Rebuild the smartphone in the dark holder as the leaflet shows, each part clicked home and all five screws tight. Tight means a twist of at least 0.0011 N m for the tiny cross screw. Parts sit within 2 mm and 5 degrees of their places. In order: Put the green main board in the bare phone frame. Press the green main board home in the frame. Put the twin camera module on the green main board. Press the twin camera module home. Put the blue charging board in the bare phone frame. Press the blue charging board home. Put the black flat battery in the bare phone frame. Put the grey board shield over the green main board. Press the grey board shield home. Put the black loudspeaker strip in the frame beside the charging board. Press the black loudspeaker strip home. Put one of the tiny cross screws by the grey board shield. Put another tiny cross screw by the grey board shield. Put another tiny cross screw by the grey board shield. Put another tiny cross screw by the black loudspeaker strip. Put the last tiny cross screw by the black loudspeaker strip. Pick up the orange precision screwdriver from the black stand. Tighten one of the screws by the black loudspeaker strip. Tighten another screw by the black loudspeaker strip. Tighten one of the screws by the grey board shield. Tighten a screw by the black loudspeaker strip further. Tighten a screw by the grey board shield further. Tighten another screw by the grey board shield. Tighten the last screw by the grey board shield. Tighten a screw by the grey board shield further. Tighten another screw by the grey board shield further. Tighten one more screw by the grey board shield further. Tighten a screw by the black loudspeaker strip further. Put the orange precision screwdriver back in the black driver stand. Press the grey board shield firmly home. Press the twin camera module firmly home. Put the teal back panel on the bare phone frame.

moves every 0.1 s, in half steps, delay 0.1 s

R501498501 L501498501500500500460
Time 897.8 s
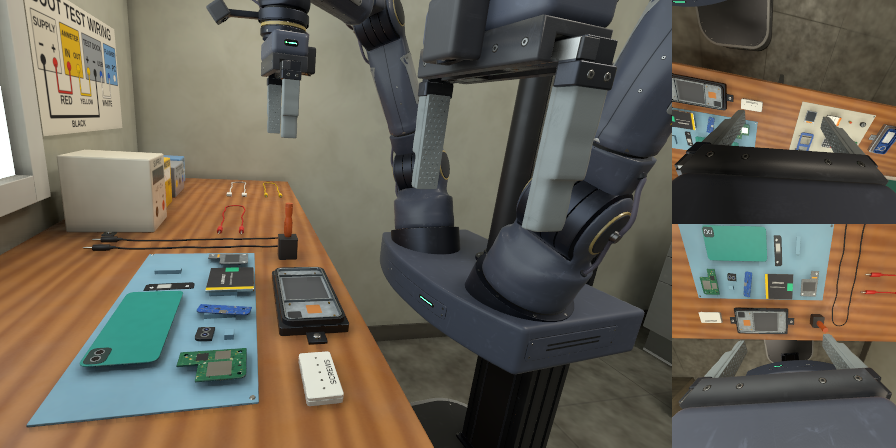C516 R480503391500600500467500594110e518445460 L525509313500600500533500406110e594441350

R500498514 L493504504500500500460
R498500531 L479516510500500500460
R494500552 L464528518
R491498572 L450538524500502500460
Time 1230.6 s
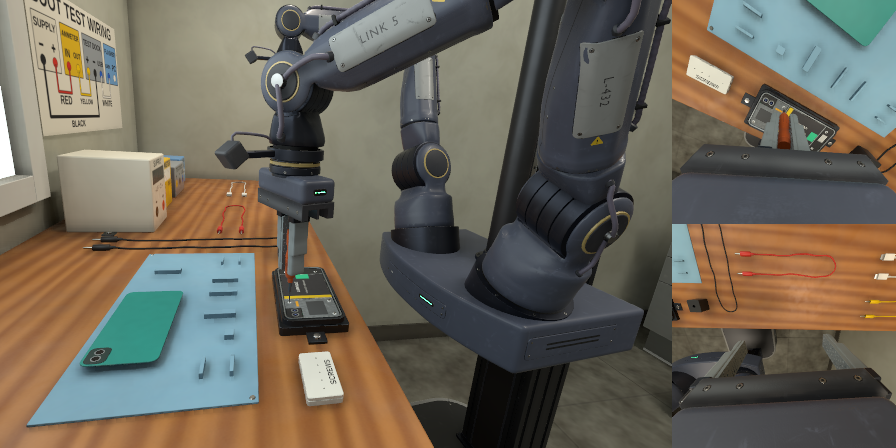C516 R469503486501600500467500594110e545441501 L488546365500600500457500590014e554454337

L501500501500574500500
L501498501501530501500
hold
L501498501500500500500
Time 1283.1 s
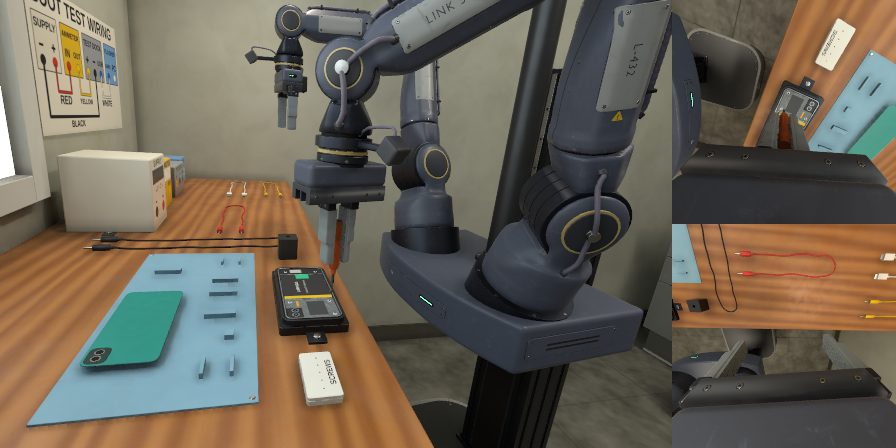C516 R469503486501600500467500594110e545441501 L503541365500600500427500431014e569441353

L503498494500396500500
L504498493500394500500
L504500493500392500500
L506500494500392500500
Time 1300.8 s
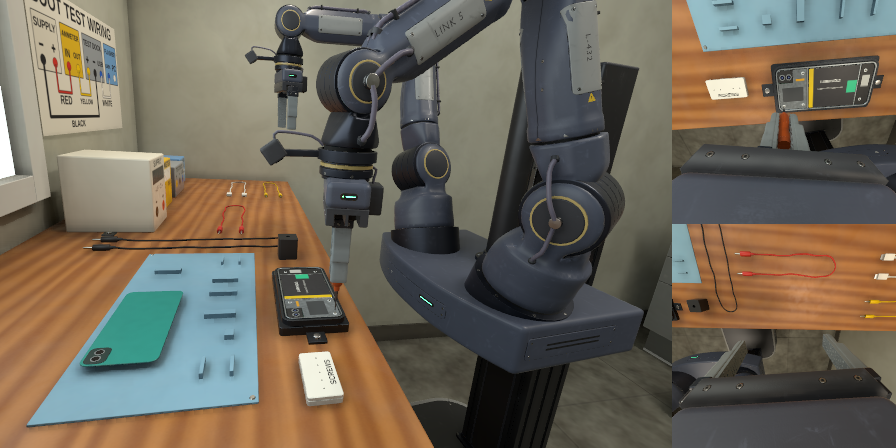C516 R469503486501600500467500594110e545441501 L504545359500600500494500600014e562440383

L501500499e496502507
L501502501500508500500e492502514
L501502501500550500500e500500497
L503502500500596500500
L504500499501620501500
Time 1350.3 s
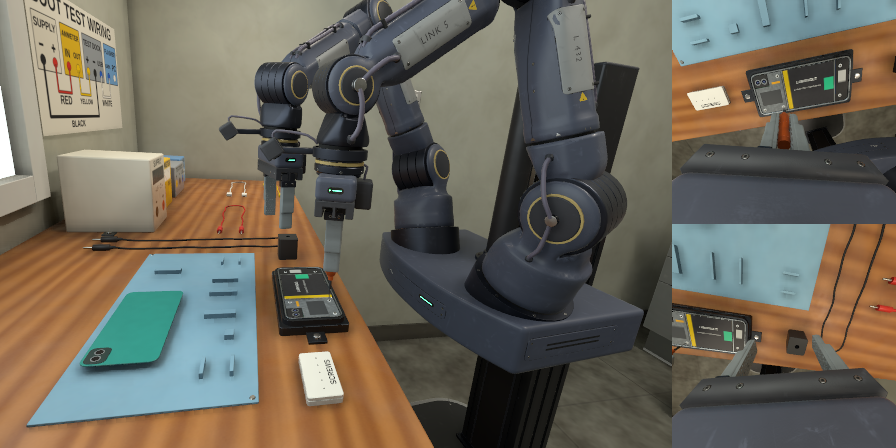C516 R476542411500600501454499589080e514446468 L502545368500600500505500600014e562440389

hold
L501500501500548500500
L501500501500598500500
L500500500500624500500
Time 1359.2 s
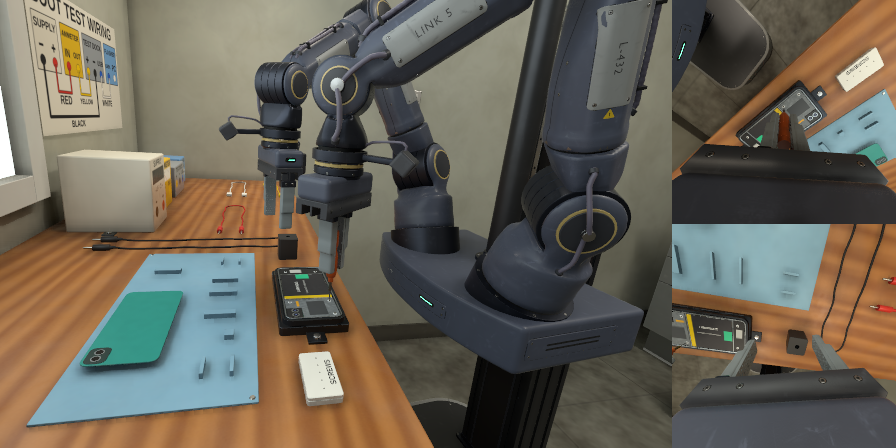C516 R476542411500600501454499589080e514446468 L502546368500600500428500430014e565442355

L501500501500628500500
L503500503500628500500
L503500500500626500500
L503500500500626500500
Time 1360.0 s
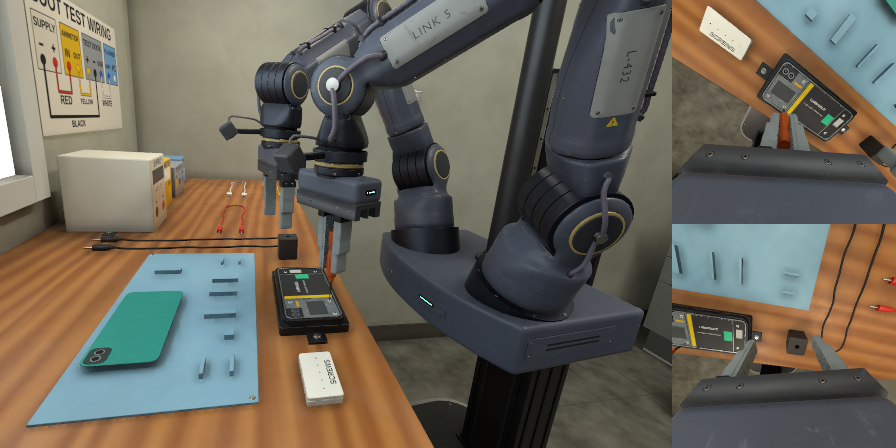C516 R476542411500600501454499589080e514446468 L502546368500600500449500586014e565444347

L501500501499616501500
L501500501500580500500
hold
hold
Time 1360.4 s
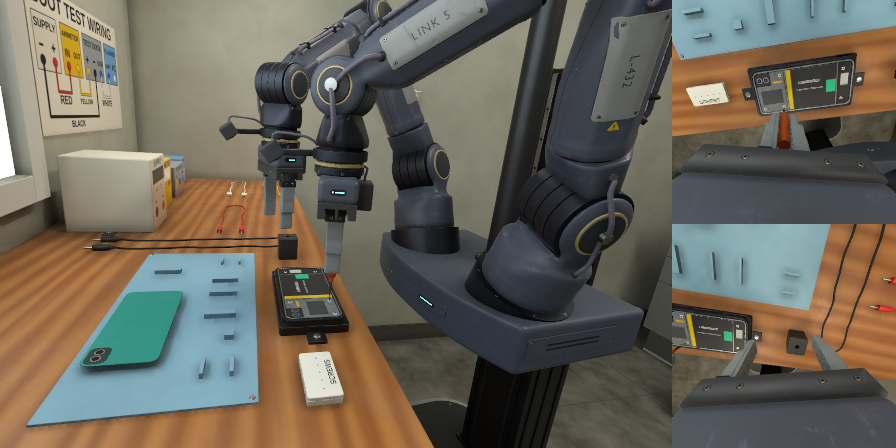C516 R476542411500600501454499589080e514446468 L502546368500600500502500600014e565446345

hold
L501496501
L503492500500492500500
L501492501500450500500
L501496501499404501500
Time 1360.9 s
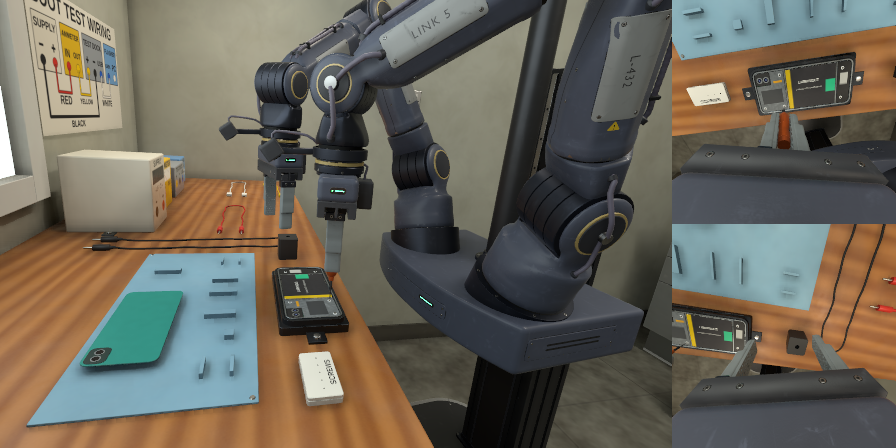C516 R476542411500600501454499589080e514446468 L502545368501600500488500599014e565445346

L501498501499382501500
L501498501500378500500
L501498501500374500500
L501500501500374500500e499492524
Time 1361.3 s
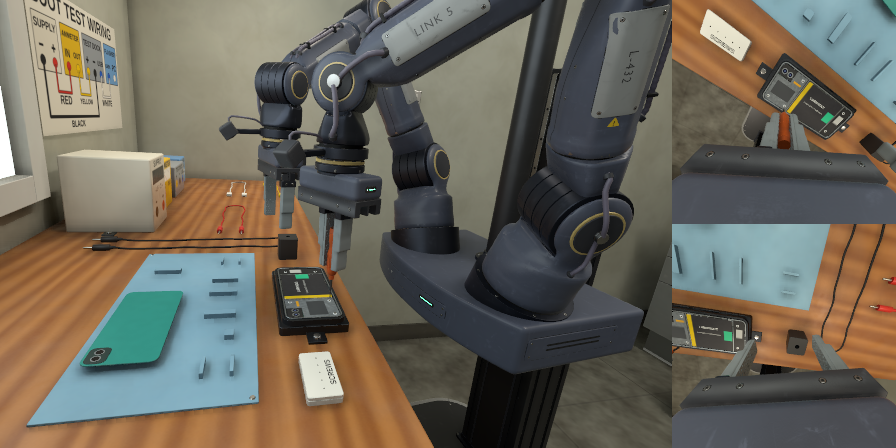C516 R476542411500600501454499589080e514446468 L502545368500600500417500555014e566444349

L501500501500376500500
L501498501500376500500
L500498500500374500500
L501498499500374500500
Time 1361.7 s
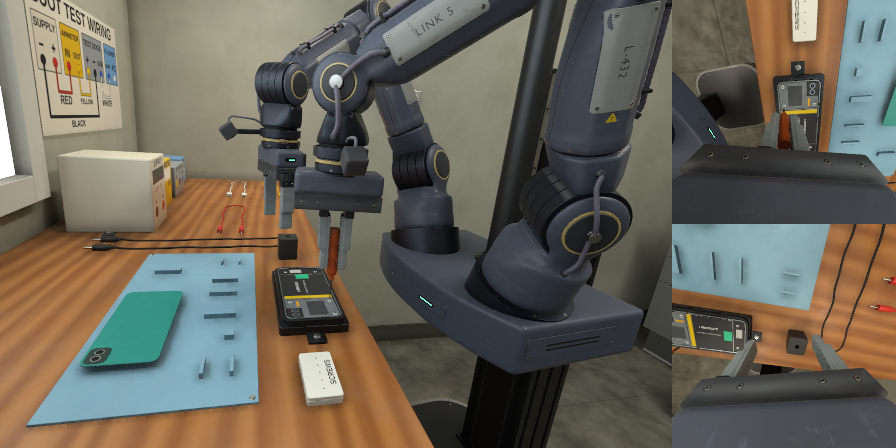C516 R476542411500600501454499589080e514446468 L502545368500600500404500471014e566442353

L501498501500372500500
L501498501500374500500
L501500501500372500500
L501500499500374500500
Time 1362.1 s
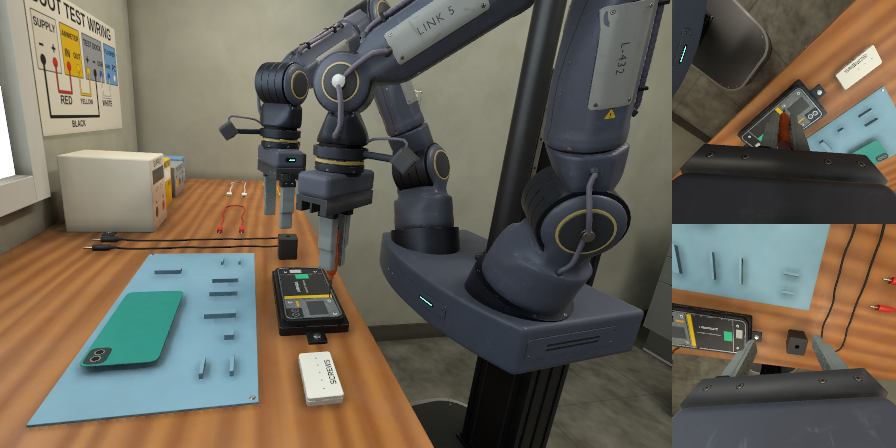C516 R476542411500600501454499589080e514446468 L502545368500600500463500407014e566441357

L503500500500372500500
L501498501500374500500
L501498501500376500500e495494531
L501498501500374500500
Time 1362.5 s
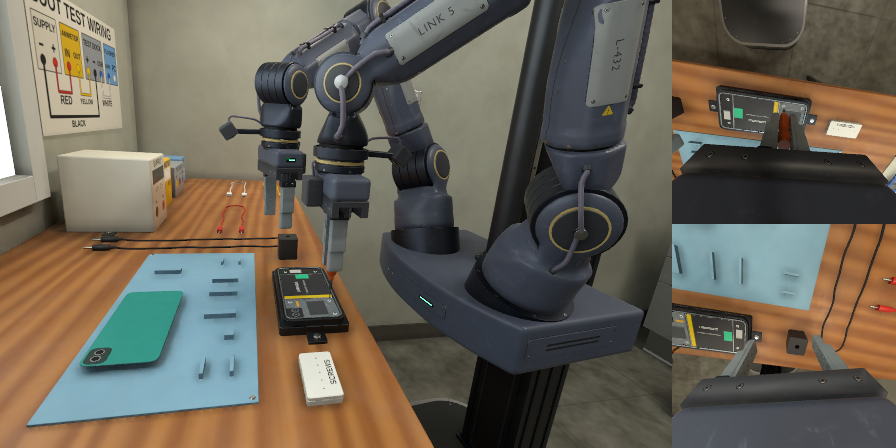C516 R476542411500600501454499589080e514446468 L502545368500600500550500413014e565440362

L503498500500376500500
L503500500500372500500
L503500500500372500500
L501498501500372500500
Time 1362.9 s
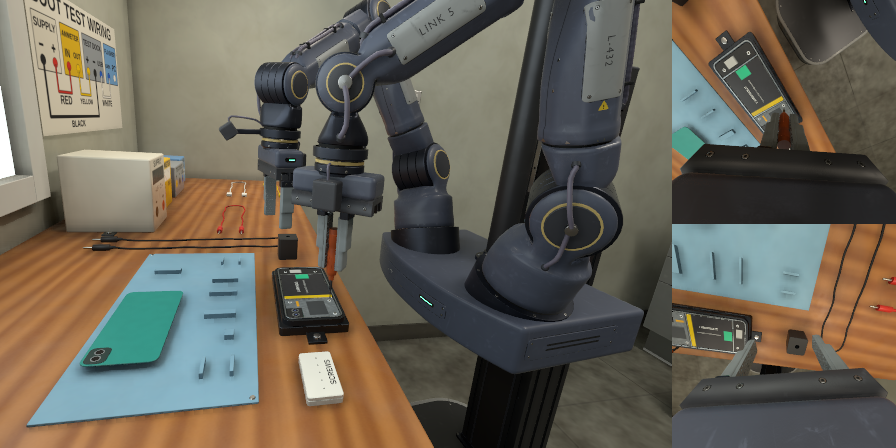C516 R476542411500600501454499589080e514446468 L502545368500600500599500484014e565439368

L501498501500374500500
L501498501500376500500
L501498501499374501500
L501500501499376501500
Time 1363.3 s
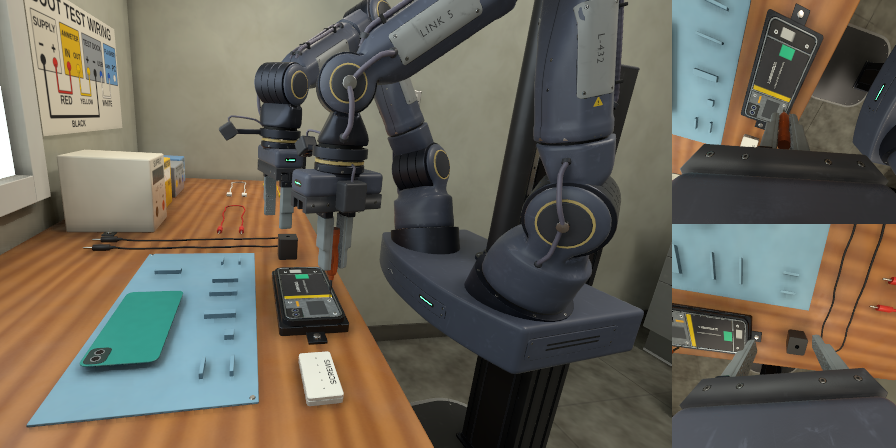C516 R476542411500600501454499589080e514446468 L502545368500600500574500567014e564439375

L501500501500374500500
L503500500500382500500e487506565
L501498501500422500500
L501498501500470500500
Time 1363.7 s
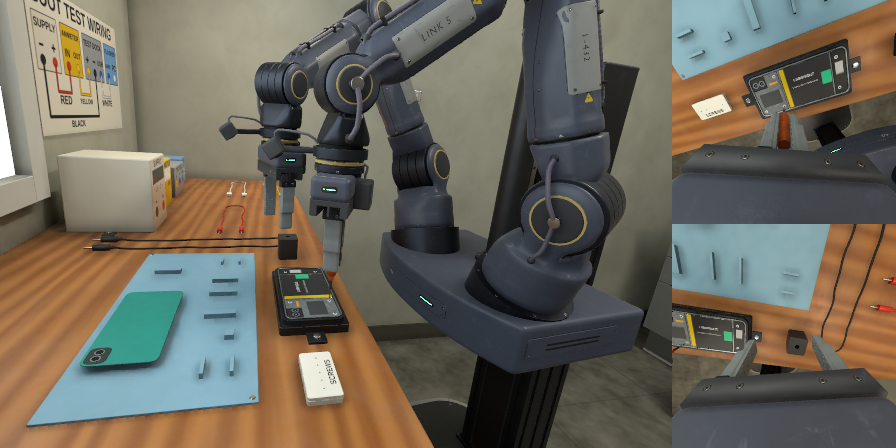C516 R476542411500600501454499589080e514446468 L502545368500600500507500600014e563440386

hold
L503498500500500500500
hold
hold
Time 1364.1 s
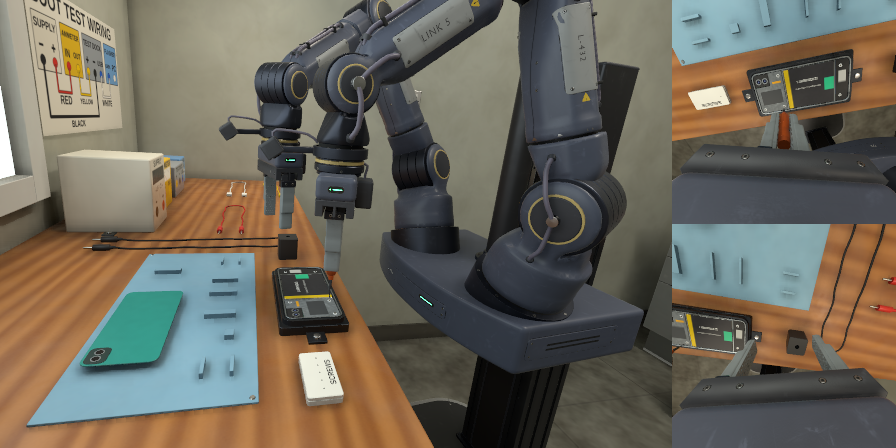C516 R476542411500600501454499589080e514446468 L502545368500600500504500600014e563440387

L503502500e495504511
L503506500500508500500e492504517
L501504501500550500500e494500497
L501502501500594500500
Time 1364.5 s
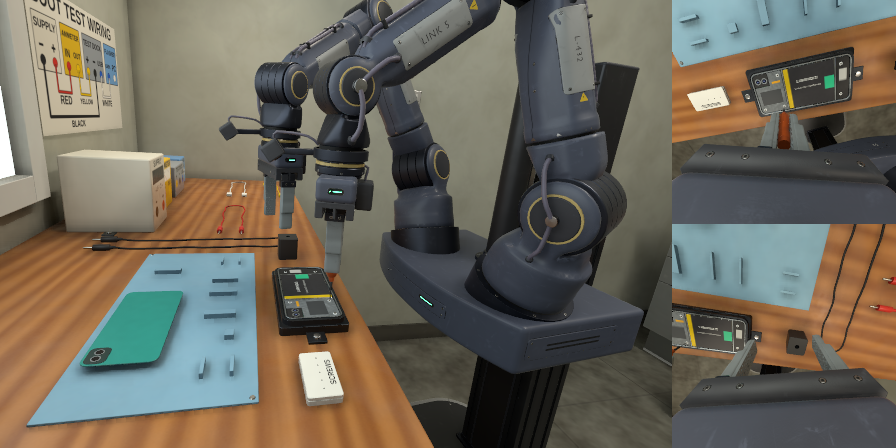C516 R476542411500600501454499589080e514445468 L502546368500600500518500598014e562440388

L501500499500620500500e510494438
L501500499500628500500
L501500499501626501500
L501500501501626501500
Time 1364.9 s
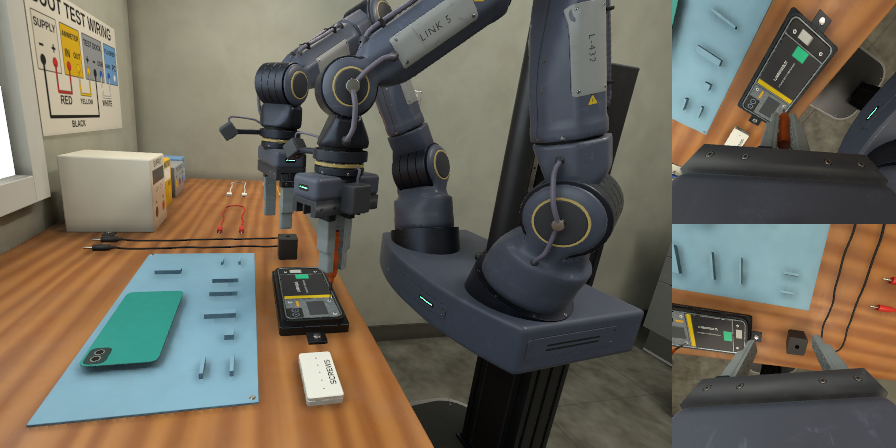C516 R476542411500600501454499589080e514446468 L502546368500600500586500550014e564439376

L503500500500626500500
L501500501500626500500
L501500501500628500500
L501500501500624500500
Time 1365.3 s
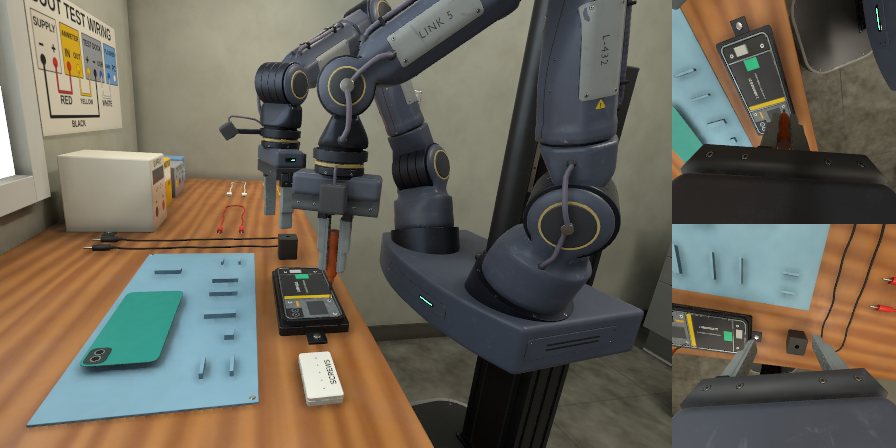C516 R476542411500600501454499589080e514446468 L502546368500600500593500464014e565439368

L501500501500626500500
L500500500500624500500
L500500500500626500500
L503500500500628500500
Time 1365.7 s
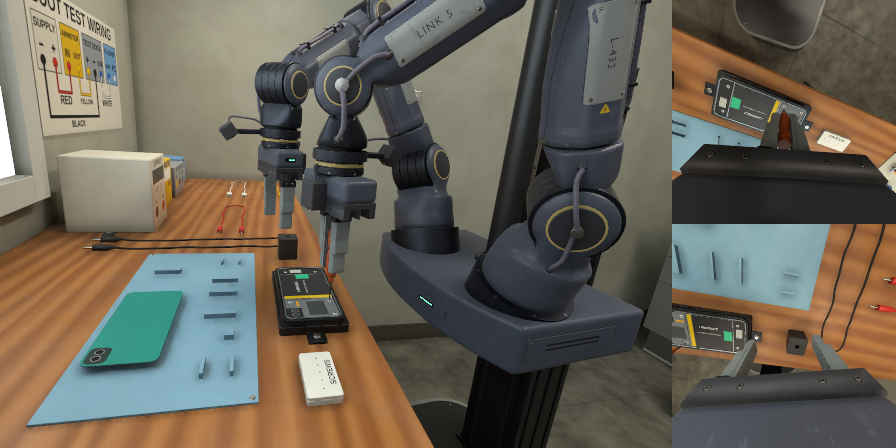C516 R476542411500600501454499589080e514446468 L502546368500600500531500405014e565440361

L503500500500628500500
L503500500500626500500
L501500501500626500500
L501500501500626500500
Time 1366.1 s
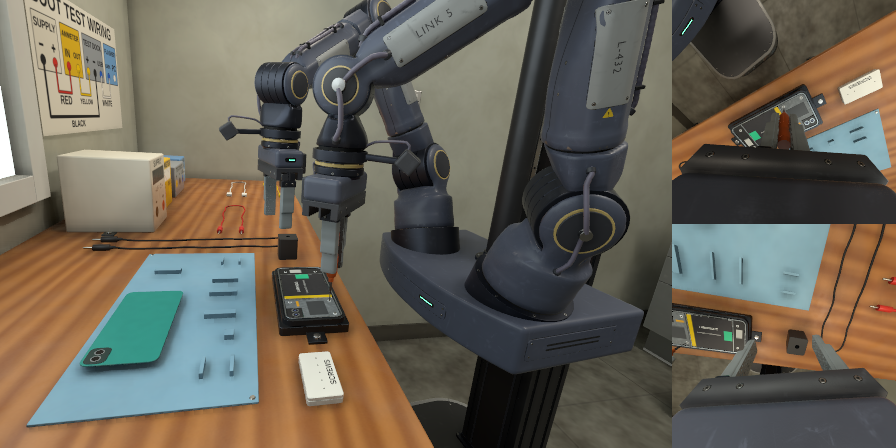C516 R476542411500600501454499589080e514446468 L502546368500600500444500417014e565442356

L501500501500624500500
L501500501500628500500
L503500500500624500500
L504500501500626500500e500504489
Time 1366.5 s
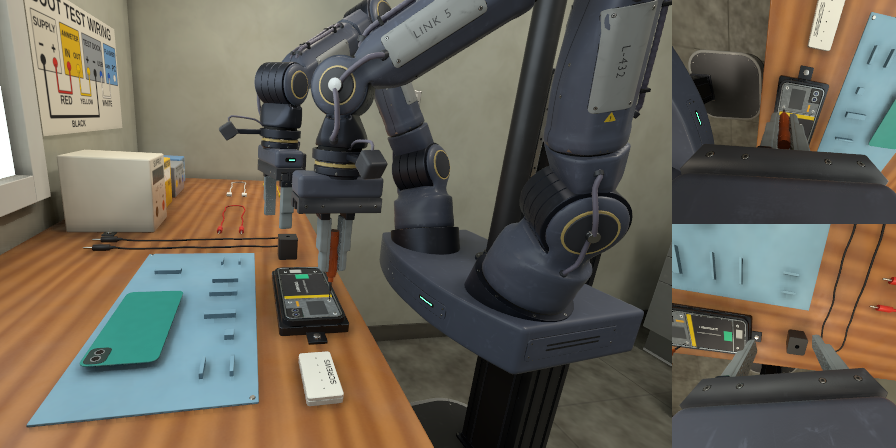C516 R476542411500600501454499589080e514446468 L502546368500600500401500490014e565443352

L504500501500628500500
L503500503501628501500
L501500501501626501500
L500500500500624500500
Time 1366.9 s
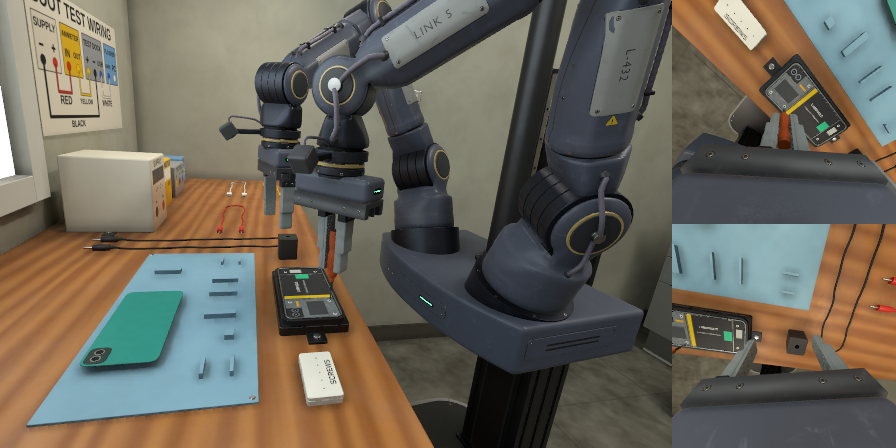C516 R476542411500600501454499589080e514446468 L502546368500600500430500572014e565444349

L500500500500626500500
L501500501500616500500
L501500501500576500500
L501500501500530500500
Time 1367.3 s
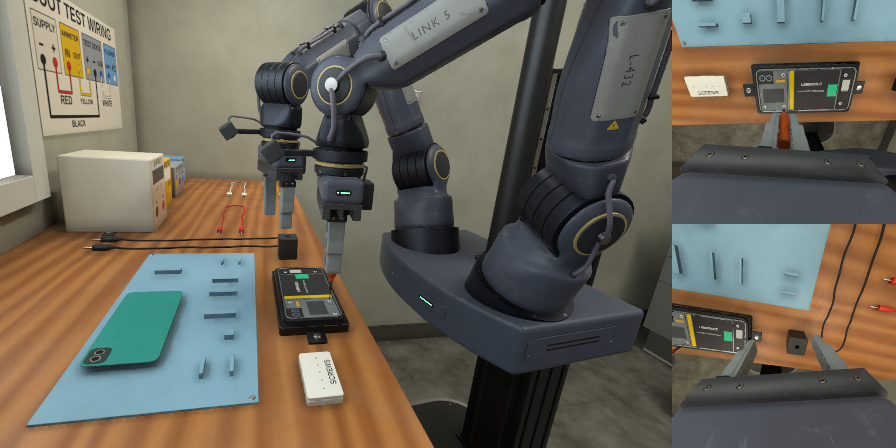C516 R476542411500600501454499589080e514446468 L502546368500600500499500600014e565445346

hold
hold
L501492501
L501484501499494501500
L501482501499470501500
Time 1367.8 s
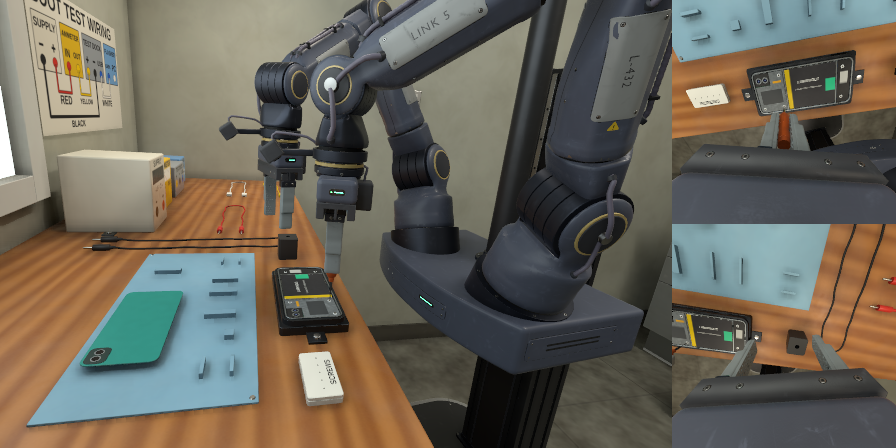C516 R476542411500600501454499589080e514446468 L502545368500600500502500600014e566445346

L503486500500442500500
L503490497500416500500
L501492496500402500500
L501494496500396500500
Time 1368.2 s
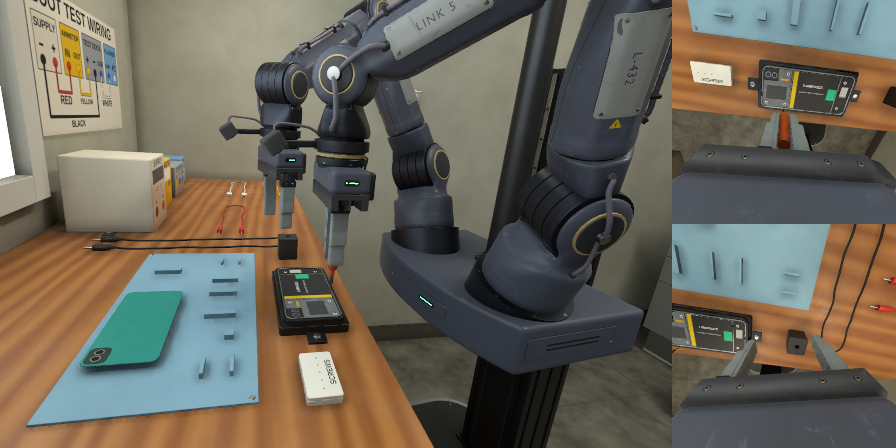C516 R476542411500600501454499589080e514446468 L502542367500600500458500591014e567444348

L501496496500394500500
L504496496500392500500
L504496496500392500500
L504496496500394500500
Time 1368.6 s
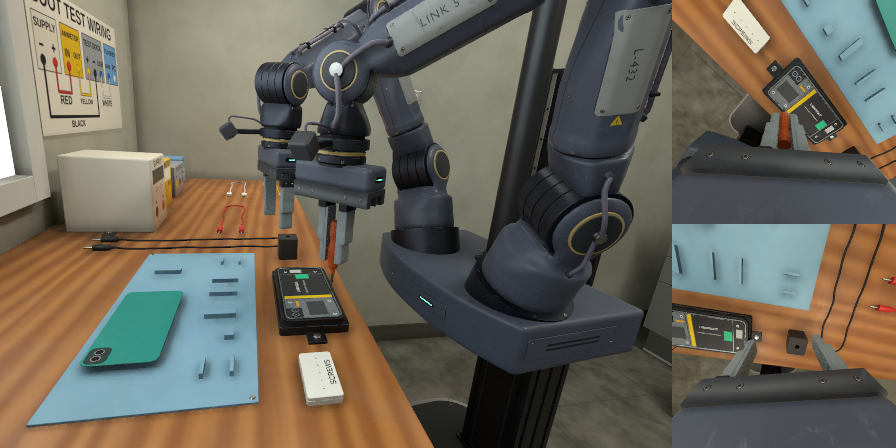C516 R476542411500600501454499589080e514446468 L503542366500600500407500537014e568443350

L503498494500394500500
L503498494500392500500
L503498494500394500500
L503498497500394500500e499492518
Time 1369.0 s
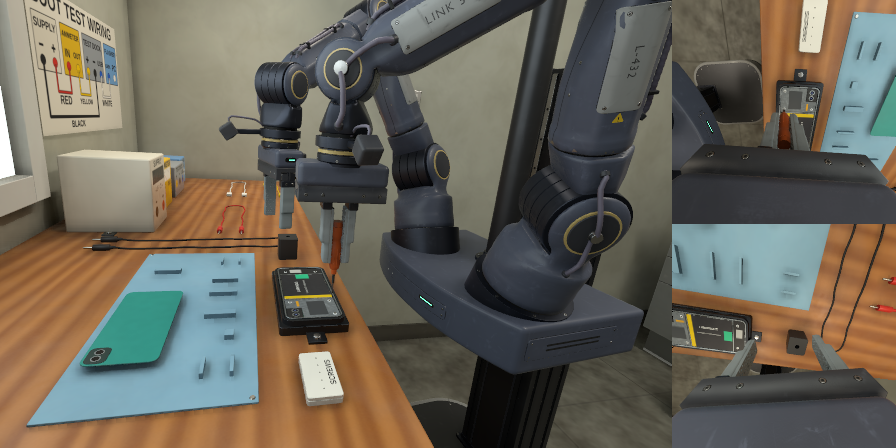C516 R476542411500600501454499589080e514446468 L503541365500600500407500464014e569442352

L503498494499392499500
L503498494499392499500
L503498494500392500500
L504498496500394500500
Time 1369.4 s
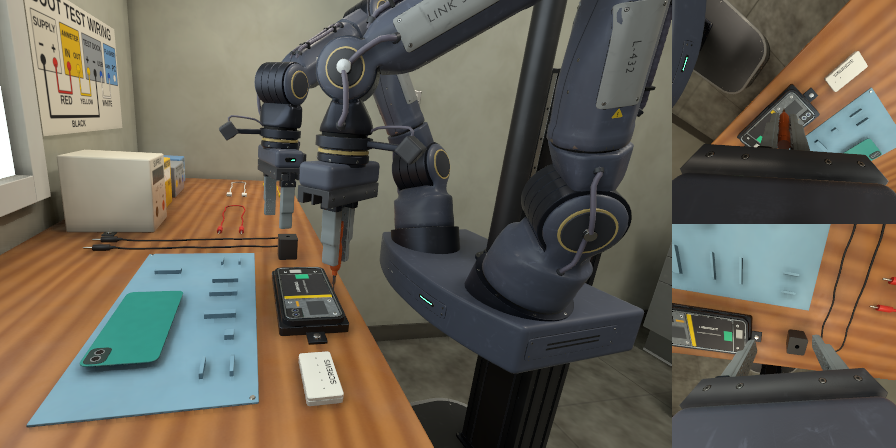C516 R476542411500600501454499589080e514445468 L503541364500600500458500409014e569441355

L504500496500394500500
L504500496500394500500
L503500494500394500500
L503500494500392500500
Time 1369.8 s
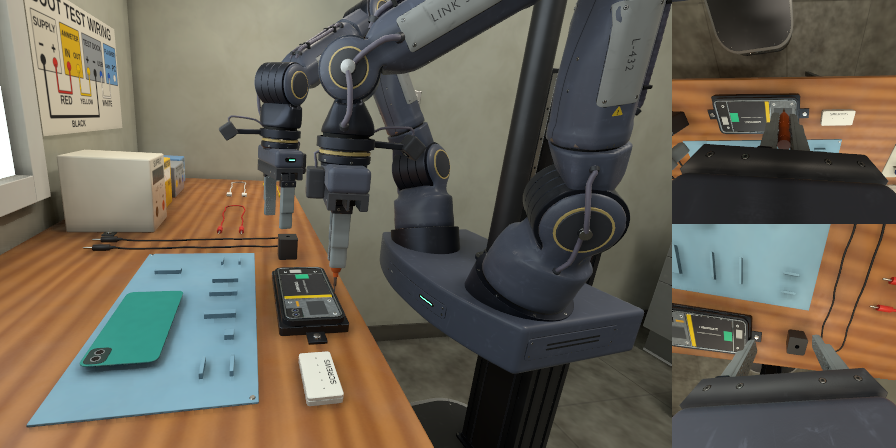C516 R476542411500600501454499589080e514445468 L504541363500600500532500405014e569440358

L501500496500394500500
L503500497500394500500
L503500497500394500500
L503502494500392500500
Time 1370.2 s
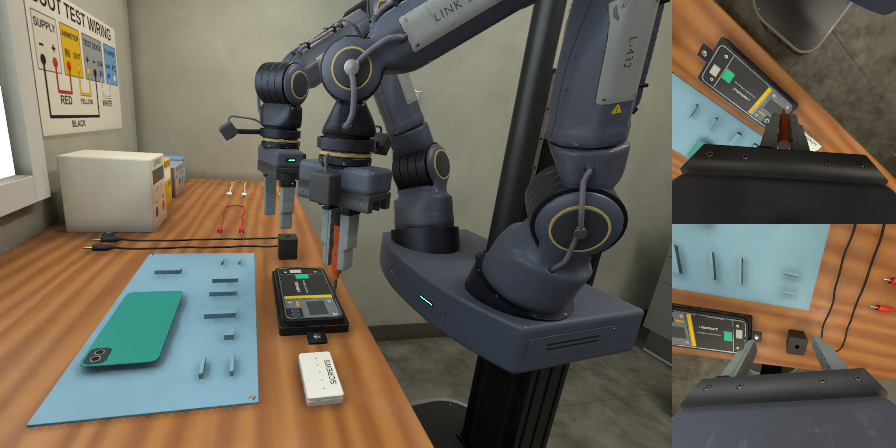C516 R476542411500600501454499589080e514445468 L504542361500600501588500453014e569439360

L503502494499394501500
L504502496499394501500
L504502496500394500500e493498527
L503502497500390500500
